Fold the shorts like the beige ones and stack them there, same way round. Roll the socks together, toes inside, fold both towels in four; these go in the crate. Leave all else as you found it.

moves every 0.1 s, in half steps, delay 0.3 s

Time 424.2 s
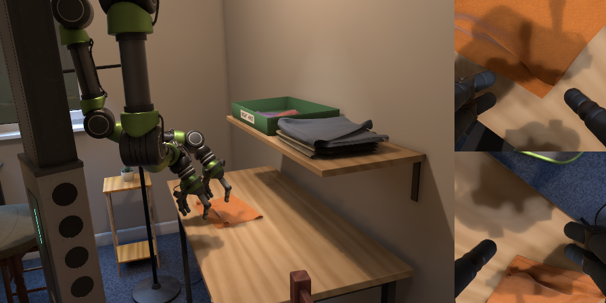C516 R461643562502599514417494555065t500459645i512540647m488540647e442559483 L481641593509599508581498441065t500542645i512460646m488460646e381559581

R484500479502524501500 L510504462503520499500
R487500486502516501500 L504504473
L501500487501506498500
hold
hold
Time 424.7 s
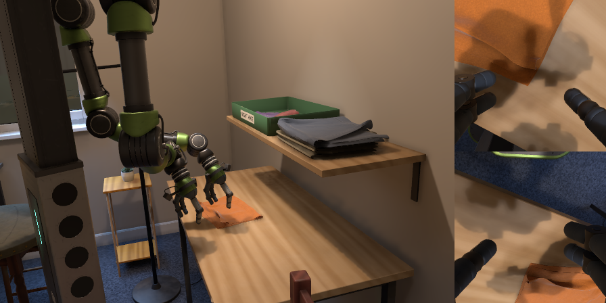C516 R457643557504599515430492571065t500459645i512540647m488540647e442558480 L484643584511599508570499428065t500542645i512460646m488460646e385558581

hold
L498500499
hold
R497500501
hold
hold
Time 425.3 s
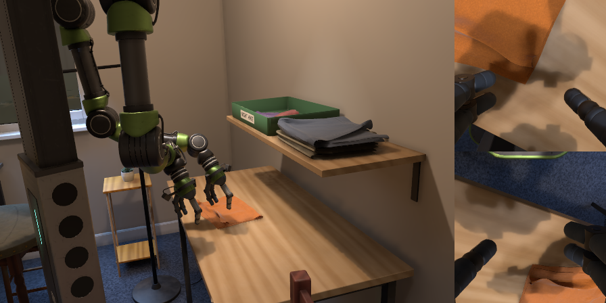C516 R457643557504599515432492572065t500459645i512540647m488540647e442558480 L484643583512599508569498427065t500542645i512460646m488460646e385558580

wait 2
B503505496
B508514489
B514525481
B519535475
B524543469
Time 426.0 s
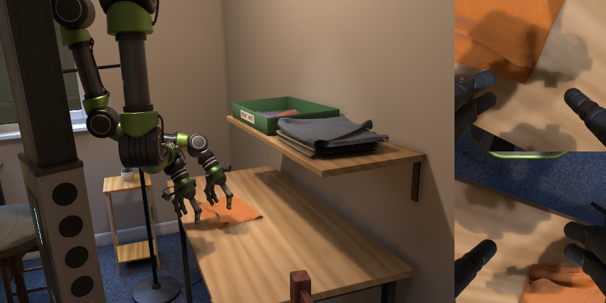C516 R457643557505599516432492573065t500459645i512540647m488540647e442558480 L484643583512599509568498427065t500542645i512460646m488460646e385558581

B528549464
B532553460
B533556458
B534557457
B533556457
